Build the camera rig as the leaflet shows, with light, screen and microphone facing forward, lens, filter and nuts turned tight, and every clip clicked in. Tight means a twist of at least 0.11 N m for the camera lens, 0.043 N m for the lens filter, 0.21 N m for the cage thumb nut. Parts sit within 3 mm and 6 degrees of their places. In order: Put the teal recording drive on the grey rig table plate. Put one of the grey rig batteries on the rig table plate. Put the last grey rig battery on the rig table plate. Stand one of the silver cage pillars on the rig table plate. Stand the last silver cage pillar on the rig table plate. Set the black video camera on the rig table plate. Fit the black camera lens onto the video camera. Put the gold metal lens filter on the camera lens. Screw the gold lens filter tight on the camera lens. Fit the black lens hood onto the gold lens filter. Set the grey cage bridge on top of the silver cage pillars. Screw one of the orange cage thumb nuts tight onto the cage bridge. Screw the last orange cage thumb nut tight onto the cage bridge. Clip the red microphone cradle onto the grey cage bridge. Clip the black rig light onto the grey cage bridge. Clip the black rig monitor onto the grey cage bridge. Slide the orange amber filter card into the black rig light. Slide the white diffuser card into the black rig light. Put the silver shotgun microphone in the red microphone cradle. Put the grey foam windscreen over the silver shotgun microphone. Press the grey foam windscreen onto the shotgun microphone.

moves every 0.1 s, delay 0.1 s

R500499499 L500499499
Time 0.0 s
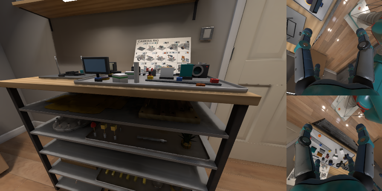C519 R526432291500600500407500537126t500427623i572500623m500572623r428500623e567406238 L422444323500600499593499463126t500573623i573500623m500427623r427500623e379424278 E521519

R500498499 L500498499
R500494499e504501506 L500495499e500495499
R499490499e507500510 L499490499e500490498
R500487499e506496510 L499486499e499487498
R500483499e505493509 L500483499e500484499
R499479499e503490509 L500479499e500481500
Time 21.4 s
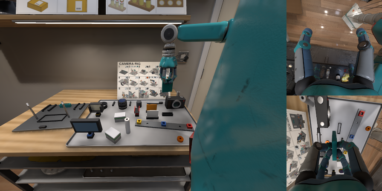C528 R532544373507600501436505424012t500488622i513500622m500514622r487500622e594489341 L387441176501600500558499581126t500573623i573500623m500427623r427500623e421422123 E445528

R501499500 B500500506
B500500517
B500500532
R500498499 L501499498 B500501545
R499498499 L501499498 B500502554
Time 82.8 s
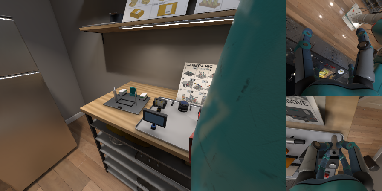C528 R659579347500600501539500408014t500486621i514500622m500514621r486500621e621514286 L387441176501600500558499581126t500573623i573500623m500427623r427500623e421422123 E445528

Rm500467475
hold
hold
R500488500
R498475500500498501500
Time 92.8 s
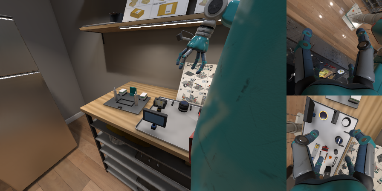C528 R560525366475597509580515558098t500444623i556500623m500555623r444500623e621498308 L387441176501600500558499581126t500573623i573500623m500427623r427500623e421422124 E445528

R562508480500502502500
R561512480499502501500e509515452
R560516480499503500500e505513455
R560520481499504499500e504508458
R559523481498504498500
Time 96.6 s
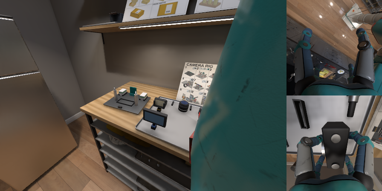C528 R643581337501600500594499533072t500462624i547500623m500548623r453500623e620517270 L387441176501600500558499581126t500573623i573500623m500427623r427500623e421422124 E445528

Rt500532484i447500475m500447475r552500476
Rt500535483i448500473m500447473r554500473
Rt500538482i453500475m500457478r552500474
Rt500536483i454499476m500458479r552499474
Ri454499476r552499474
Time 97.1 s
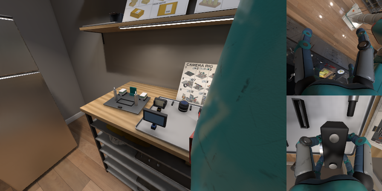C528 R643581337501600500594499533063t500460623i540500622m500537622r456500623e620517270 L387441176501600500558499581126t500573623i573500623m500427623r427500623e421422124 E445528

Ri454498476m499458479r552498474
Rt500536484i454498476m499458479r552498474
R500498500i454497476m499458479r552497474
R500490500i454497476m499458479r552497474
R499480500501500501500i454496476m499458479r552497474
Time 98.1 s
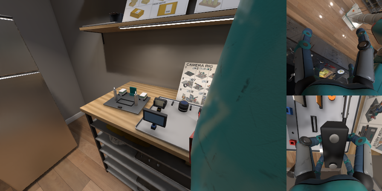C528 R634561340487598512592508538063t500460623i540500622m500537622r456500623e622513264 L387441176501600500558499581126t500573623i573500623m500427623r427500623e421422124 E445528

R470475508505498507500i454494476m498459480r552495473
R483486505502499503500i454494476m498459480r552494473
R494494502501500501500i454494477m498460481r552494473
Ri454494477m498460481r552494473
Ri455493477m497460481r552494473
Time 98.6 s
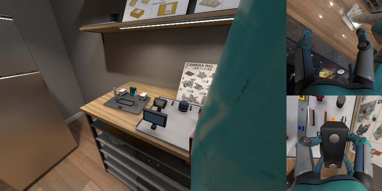C528 R625554343481597517591511540064t500460622i540500622m500537622r456500623e621513264 L387441176501600500558499581126t500573623i573500623m500427623r427500623e421422123 E445528

Ri455493477m497461481r552494472
Ri455493477m497461481r552493472 B506500503
Ri455493477m497461482r552493472 B516500508
Ri455492477m497461482r552493472 B526500516
Ri455492477m497462482r552493472 B536501524
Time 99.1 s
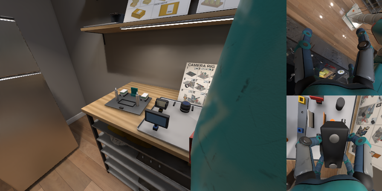C528 R625555343480596517591512540064t500460622i540500622m500537622r456500623e620513264 L387441176500600501558499581126t500573623i573500623m500427623r427500623e420422124 E445528

Ri455492477m497462483r553493472 L494501502 B545501530
R497498502i455492477m497462483r553492471 B553500534
Ri455491477m497463483r553492471 B559501538
Ri455491477m496463483r553492471 B565502544
Ri455491477m496463483r553492471 B566502544
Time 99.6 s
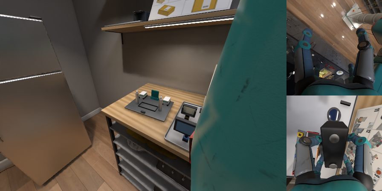C528 R625555343480597517591512540064t500460622i540500622m500537622r456500623e621514264 L387441176500600500558499581126t500573623i573500623m500427623r427500623e421422123 E445528

Ri456491478m496463484r553492471 B567501544
Ri456490478m496464484r553491471 B566502545
Ri456490478m496464485r553491471 L502498499 B561503543
Ri456490478m496464485r553491471 B555503537
Ri456490478m496465485r553491471 B548504530
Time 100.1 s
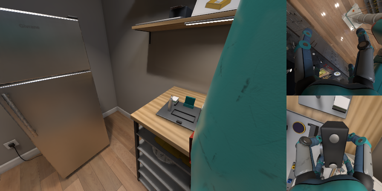C528 R625554343481597517591511540064t500460622i540500622m500537622r456500623e622513264 L387441176501600500558499581126t500573623i573500623m500427623r427500623e422422123 E445528

Ri456489478m496465485r553491470 L501499498 B539504522
R502497498i456489478m496465485r553491470 B530505511
R503497497i456489478m495465485r553490470 L501499499 B519505502
Ri456489478m495466486r553490471 B508506494
Ri456488478m495466486r553490471 B501506487
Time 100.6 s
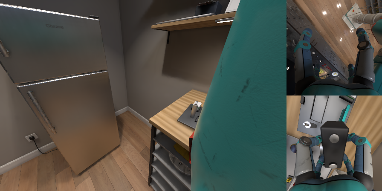C528 R625554343481597517591511540064t500460622i540500622m500537622r456500623e622513263 L387441176501600500558499581126t500573623i573500623m500427623r427500623e422422123 E445528

Ri456488478m495466486r553490470 B499505481
Ri457488478m495466486r553490470 B500505472
R499498500i457488478m495466486r553490470 L498499502 B500505462
Ri457488478m495466486r553490470 L497500503 B500506451
R501497498i457488478m495466486r553490470 B500506443
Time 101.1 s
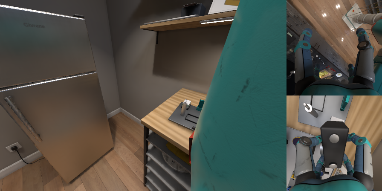C528 R626555342481597517591511540064t500460622i540500622m500537622r456500623e622513263 L387441177501600500558500581126t500573623i573500623m500427623r427500623e421422123 E445528

Ri457488479m495466486r553490471 B500505436
R501497499i457488479m495466486r553490471 L500499500 B500504429
Ri457488479m494466486r553490470 B501505424
Ri457488479m494466486r553490470 L499499502 B501506421
R500497498i457488479m494466486r553490470 B501506417
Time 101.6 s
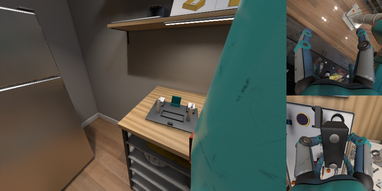C528 R626554342480597517591512540064t500460622i540500622m500537622r456500623e621513263 L387441177501600500558500581126t500573623i573500623m500427623r427500623e421422123 E445528

Ri457488479m494466486r553490470 B501504415
Ri457488479m494466486r553490470 B501504416
Ri457488479m494466486r553490470 B500505420
Ri458488479m494466486r553490470 B500506426
Ri458488479m494466486r553490470 B501505433
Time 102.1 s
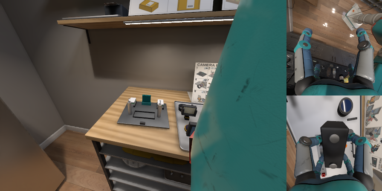C528 R626555342480597517591512540064t500460622i540500622m500537622r456500623e621513263 L387441177501600500558500581126t500573623i573500623m500427623r427500623e421422124 E445528

R499497499i458488480m494466486r553490471 B501503442
Ri458488480m493466486r553490471 B500504449
R499498502i458488480m493466486r553490470 L500499501 B499505459
Ri458488480m493466486r553490470 B499505471
R499496498i458488480m493466486r553490470 B500504484
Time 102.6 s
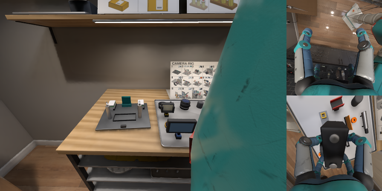C528 R626554342480597517591511540064t500460622i540500622m500537622r456500623e621513264 L387441176501600500558499581126t500573623i573500623m500427623r427500623e421422124 E445528

R498498502i458488480m493466486r553490471 L500499500
Ri458488480m493466486r553490471
Ri458488480m493466486r553490470
Ri458488480m493466486r553490470
Ri458488480m493466485r553490470 L501499497
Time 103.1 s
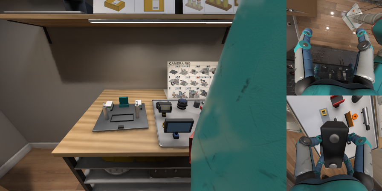C528 R625554343481597517591511540064t500460622i540500622m500537622r456500623e621513264 L387441176501600500558499581126t500573623i573500623m500427623r427500623e421422123 E445528

Ri459488481m493466486r553490471
Ri459488481m492466486r553490471
Ri459488481m492466486r553490470
Ri459488481m492466486r553490470
Ri459488481m492466486r553490471
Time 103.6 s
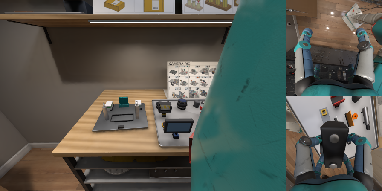C528 R625554343481597517591511540064t500460622i540500622m500537622r456500623e621513264 L387441176501600500558499581126t500573623i573500623m500427623r427500623e421422123 E445528

R495497500i459488481m492466486r553490471 B500500500
R484496501i459488481m492466486r553490470
R468494504499498502500i459488481m492466486r553490470
R454490507498494504500i459488481m492466485r553490470
R445487508497491506500i459488481m492466485r553490470
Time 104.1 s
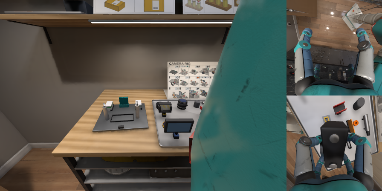C528 R613553345477596515589514543064t500460622i540500622m500537622r456500623e621515266 L387441176501600500558499581126t500573623i573500623m500427623r427500623e421422123 E445528

R438485509496490507500i459488481m492466485r553490470
R435483510496489507500i460488482m491466486r553490471
R435483510497489507500i460488482m491466486r552490471
R435483509497490506500i460488482m491466486r553490471e498498537
R434483508497490505500i460488482m491466486r553490470e497495541
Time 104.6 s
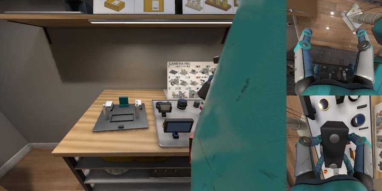C528 R577545350464593503577528558064t500460622i540500622m500538622r456500623e619517283 L387441176501600500558499581126t500573623i573500623m500427623r427500623e421422123 E445528

R435484508498491505500i460488482m491466486r553490470e496491545
R434485508499491504500i460488482m491466486r553490471e493489548
R433485507499492502500i460488482m491466486r553490471e485492551
R434486506500492502500i460488482m491466486r553490470
R434488506500493501500t500536485i460488482m491466486r553490470
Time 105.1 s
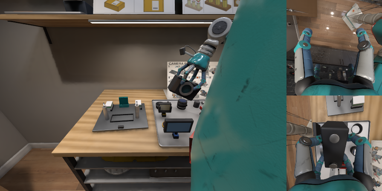C528 R541538354460591494565533569064t500460622i540500622m500538622r456500623e612514310 L387441176501600500558499581126t500573623i573500623m500427623r427500623e421422123 E445528

R434489506500494499500i460488482m491466485r553490470
R433490505501494498500i460488482m491466485r553490470
R434493504502494497500i460488482m490466485r553490470
R435496503502496495500i461488482m490466485r553490470e444493545
R436500503503497493500i461488482m490466485r553490470e436499538
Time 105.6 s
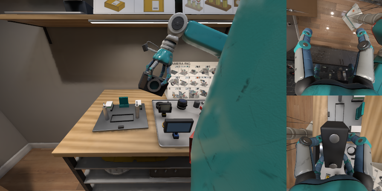C528 R505536356466594491559528576064t500460623i540500622m500538622r456500623e588509338 L387441176501600500558499581126t500573623i573500623m500427623r427500623e421422123 E445528

R437506502503497492500i461488482m490466485r553490470
R438515500503498490500i461488482m490466485r553490470
R444526499504499487500i461488482m490466485r553490470
R453539498504500486500i461488483m490466486r553490470
R465550498504501487500i461488483m490466486r553490470
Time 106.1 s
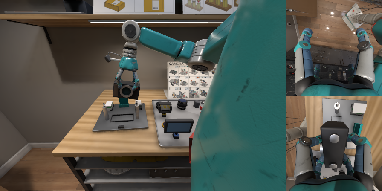C528 R475548357488599496561511579064t500460623i540500622m500538622r456500623e551512348 L387441176501600500558499581126t500573623i573500623m500427623r427500623e421422123 E445528

R479557498503501490500i461488483m490466486r553490470
R490555498502501493500i461488483m490466486r553490470
R497544498i461488483m490466485r553490470
R500528499500500499500i461488483m489466485r553490470
R500511499i461488483m489466485r553490470
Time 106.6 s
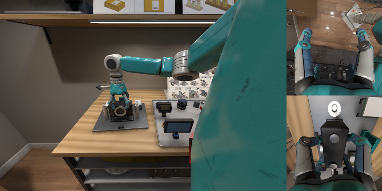C528 R469574356500600498563501578064t500460623i540500622m500538622r456500623e540520342 L387441176501600500558499581126t500573623i573500623m500427623r427500623e421422123 E445528

R500501499i462488483m489466485r553490470
Ri462488483m489466485r553490470
Ri462488483m489466485r553490470
Ri462488484m489466485r553490470
Ri462488484m489466485r553490470
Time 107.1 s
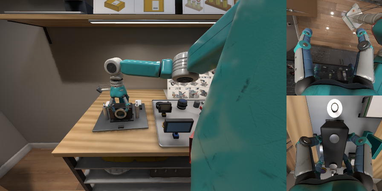C528 R469575356500600499563501578064t500460623i540500622m500538622r456500623e540521342 L387441176501600500558499581126t500573623i573500623m500427623r427500623e421422123 E445528

R501497499i462488484m489466485r553490470
Ri462488484m489466485r553490470
Ri462488484m489466485r553490470
R501497499i462488484m489466485r553490470
Ri462488484m488466485r553490470
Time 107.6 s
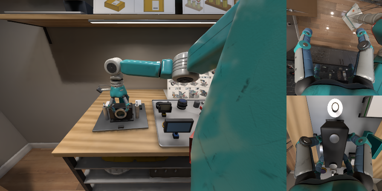C528 R469575356500600498563501578064t500460623i540500622m500538622r456500623e540521342 L387441176501600500558499581126t500573623i573500623m500427623r427500623e421422123 E445528

Ri462488484m488466485r553490470
R501497498502500500500i462488484m488466485r553490470
R501498497505500501500i462488484m488466485r553490470
R501500497505500502500i462488484m488466485r553490470
R502500498504500502500i462488484m488466485r553490470
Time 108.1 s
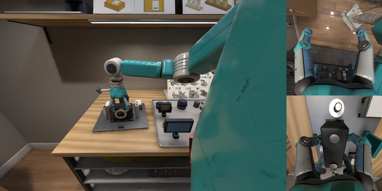C528 R469575356499600504562498578064t500460623i540500622m500538622r456500623e541522341 L387441176501600500558499581126t500573623i573500623m500427623r427500623e421422123 E445528

R502500498i462488484m488466485r553490470
R501500499501500500500i462488484m488466485r553490470
R501500498i462488484m488466485r553490470
R502499497i462488484m488466485r553490470
R502499498498500499500i462488484m488466485r553490470
